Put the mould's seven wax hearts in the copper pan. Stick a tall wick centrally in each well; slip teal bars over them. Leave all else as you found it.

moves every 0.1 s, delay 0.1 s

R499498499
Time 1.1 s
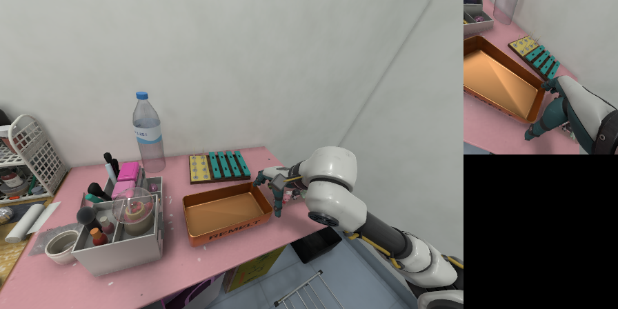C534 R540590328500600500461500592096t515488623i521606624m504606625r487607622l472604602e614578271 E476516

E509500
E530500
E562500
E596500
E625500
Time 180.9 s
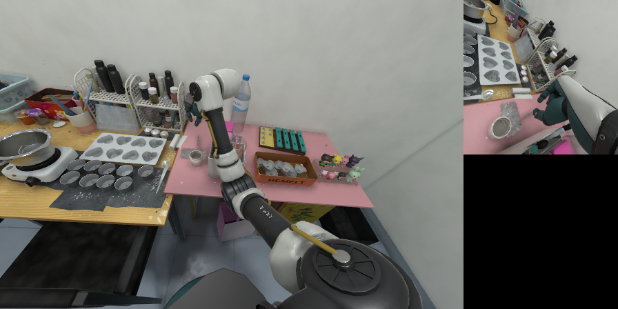C545 R479589376492599508426489567006t515532624i515562625m506544574r490540566l479539559e520604310 E462536

R556491515498497499500
R555494517498497499500
R555497519498497499500
R554500520498497499500
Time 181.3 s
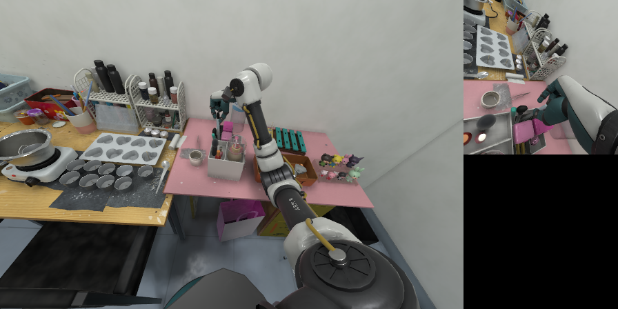C545 R501587382494600505423492564006t515532624i515562625m506544574r490540566l479539559e550598317 E462536

R554502521498497499500
R553506520498496499500
R552509520498496499500
R552512519499496498500
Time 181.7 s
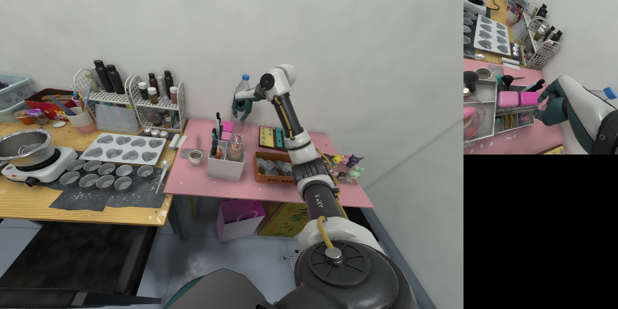C545 R523589391495600502420495560006t515532624i515562625m506544574r490540566l479539559e572587317 E462536

R552514518500496498500
R552518517500496498500
R550521516500496498500
R547526514500496498500
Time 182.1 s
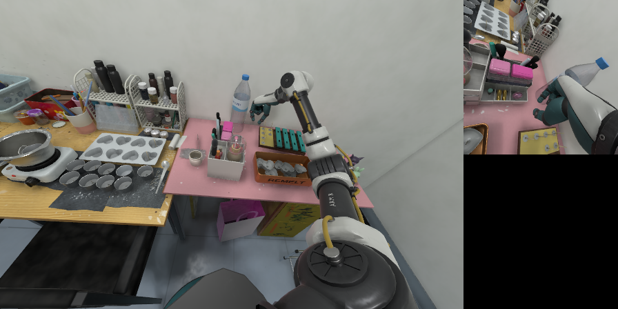C545 R544596399497600500417498555006t515532624i515562625m506544574r490540566l479539559e581580315 E462536

R542529512500496498500
R531529508
R518525503500499498500
R507514499
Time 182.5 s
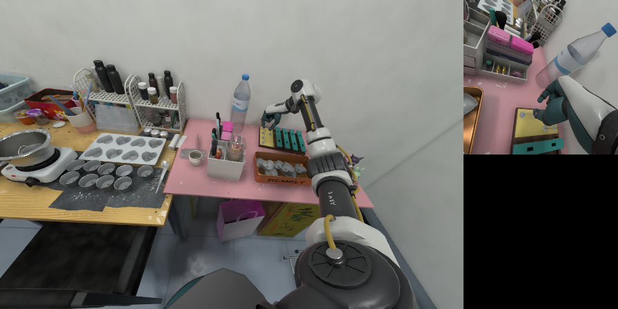C546 R559608404499600499414499552006t515532624i515562625m506544574r490540566l479539559e580578316 E462536

R502504498
R500498498
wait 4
R499498497
hold
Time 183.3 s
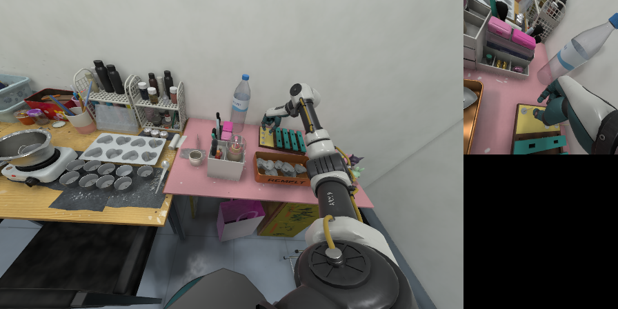C545 R560611404500600500414500552006t515532624i515562625m506544574r490540566l479539559e580579316 E462536

hold
hold
R500504498501499500500
R500510498
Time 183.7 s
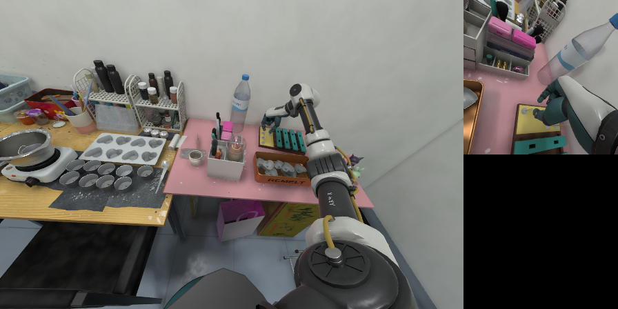C545 R560611404500600500414500552006t515532624i515562625m506544574r490540566l479539559e580579316 E462536

R500514498
R500512498
R500512497
R500510498
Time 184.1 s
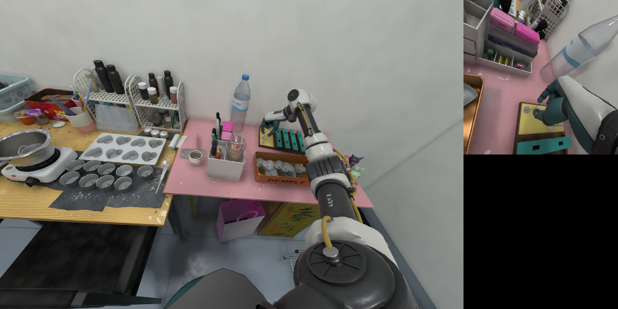C545 R560617404500600500414500551006t515532624i515562625m506544574r490540566l479539559e580581315 E462536

R500506498
hold
hold
hold
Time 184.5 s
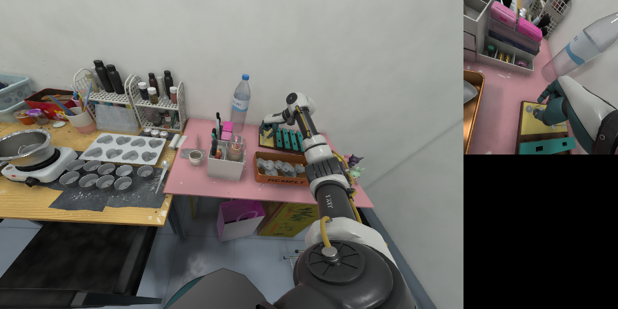C545 R560619404500600500414500551006t515532624i515562625m506544574r490540566l479539559e580582314 E462536

Rt500505500i500496500
hold
Rt500505500i500496500
Rt500505500i500496500
Rt500504500i500496500
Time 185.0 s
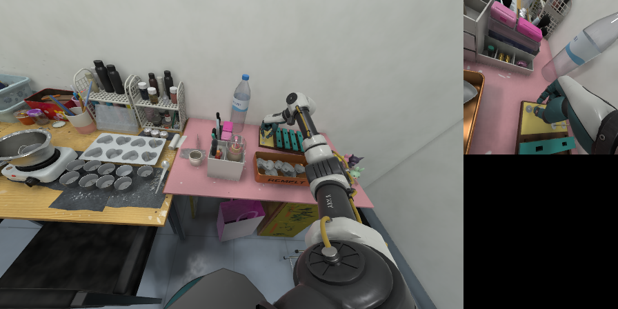C545 R560620404500600500414500551000t515536624i516558625m506544574r490540566l479539559e580582314 E462536

Rt500505500i500495500
Rt500499500i500495500
Rt500502499i500498499
Rt501504498i501498498m500500499r500500499l500500499
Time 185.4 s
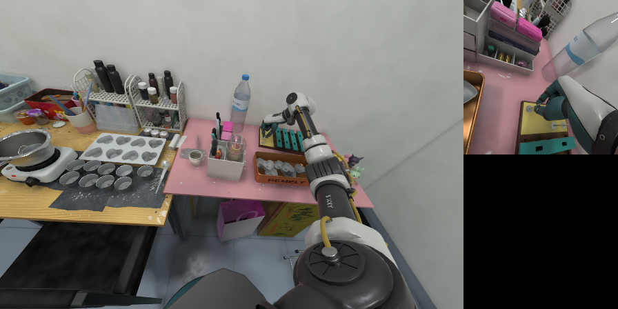C545 R560619404500600500414500551000t515539625i516555626m506544574r490540566l479539559e580582315 E462536

Rt501507499i501498499m500500498r500500498l500500498
R500497498m500500497
R500495498t500504499i500496499r500501498
R500492498l500500499
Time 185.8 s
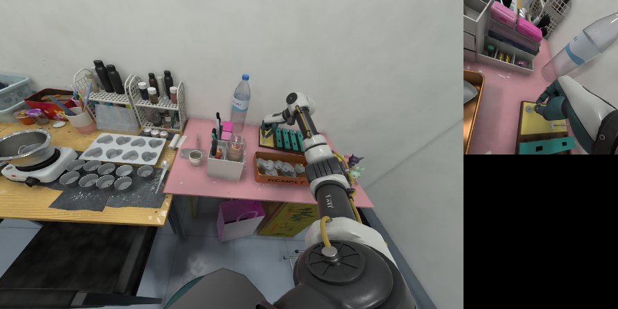C545 R560619404500600500414500551000t515541625i517555626m506544572r490540564l479539558e580582315 E462536

R500489497
R500490497
hold
hold
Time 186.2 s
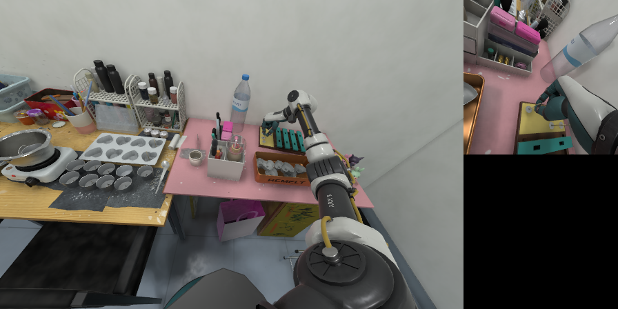C545 R560617404500600500414500551000t515541624i516555626m506544571r490541563l479539557e581581315 E462536

hold
R497485498
R493472498
R485457497500499501500
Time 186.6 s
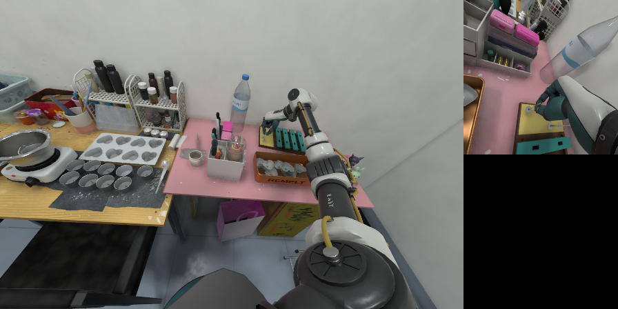C546 R560614404500600500414500551000t515541624i516555626m506544571r490541563l479539557e580581315 E462536

R476452496500498501500
R468451495500497501500
R462455495499496501500
R457459495499496501500
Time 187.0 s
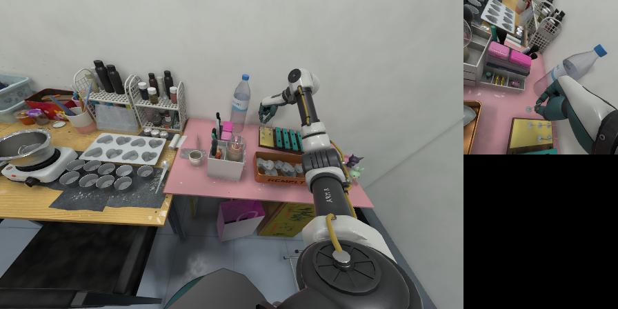C545 R550596403499600500412499548000t515541624i516554626m506544571r490541563l479539557e575578319 E462536

R453462495499496500500
R450467495499496500500
R448470495499495500500
R446477495499495500500
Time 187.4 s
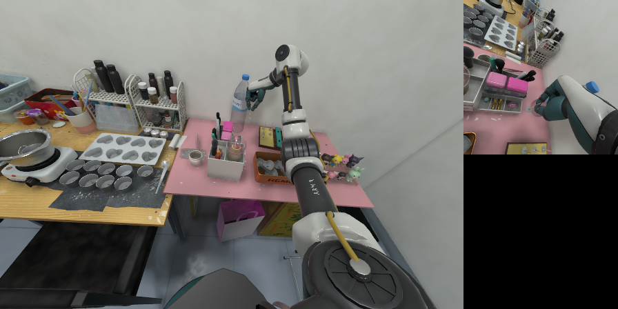C545 R531582402498600498410499543000t515541624i516554626m506544571r490541563l479539557e559575326 E462536

R444481494499496500500
R443487494498496500500
R442490494498496499500
R441495493499496499500
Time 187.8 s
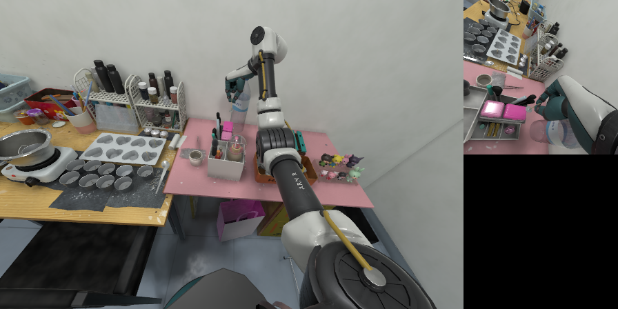C545 R508575400498600496407500537000t515541624i516554626m506544571r490541563l479539557e540571329 E462536

R441498492499497499500
R442502490499497499500
R443505489499497499500
R443509488499497499500
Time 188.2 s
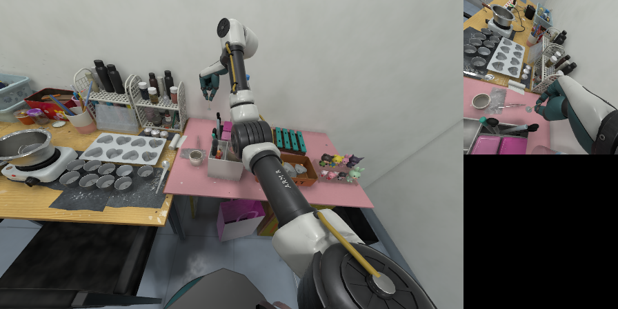C545 R485576397500600494406503533000t515541624i516554626m506544571r490541563l479539557e522566328 E462536

R444511487
R445513484500498499500
R447515482
R448516480501498500500
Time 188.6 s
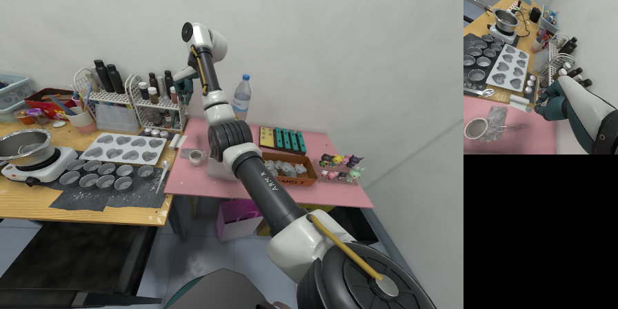C545 R462581392502600493405504530000t515541624i516554626m506544571r490541563l479539557e508565323 E462536

R449519478
R451520476502499500500
R452521474502499501500
R453522473502499501500
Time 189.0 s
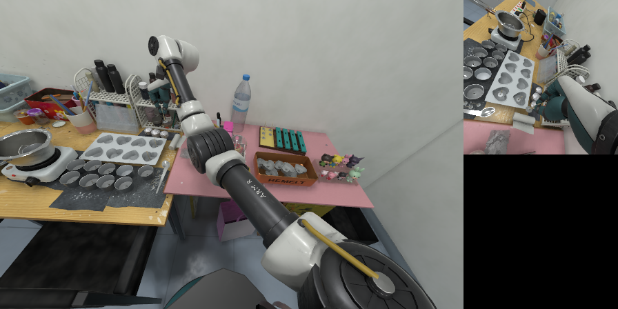C545 R442589384502600494404504528000t515541624i516554626m506544571r490541563l479539557e496569317 E462536

R455524472502499501500
R457526471502500501500
R459528471503500501500
R462531471503500501500
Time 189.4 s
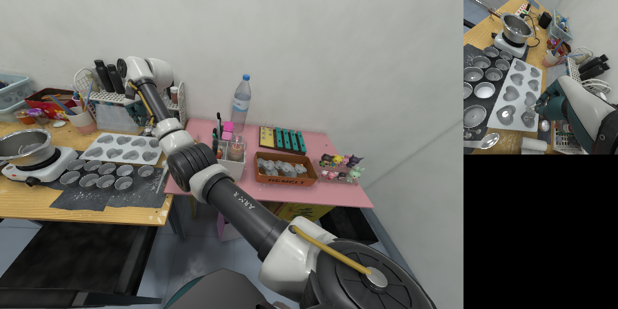C545 R424600373501600497404502527000t515541624i516554626m506544571r490541563l479539557e487575308 E462536

R466534473503500501500t502504499m500500499
R476532480
R486527488
R495515494501500501500
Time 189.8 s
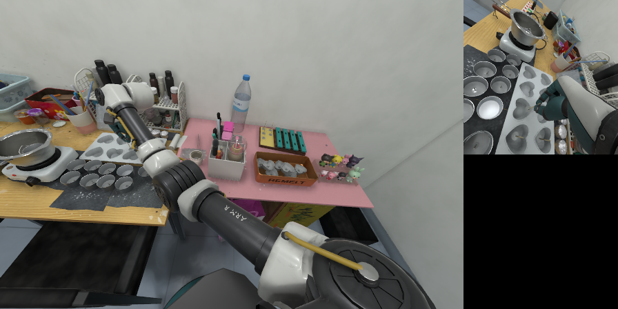C545 R412614365500600500404501527000t516541624i516554626m506544570r490541563l479539557e482582299 E462536

hold
hold
hold
Rt500504499
R500498499
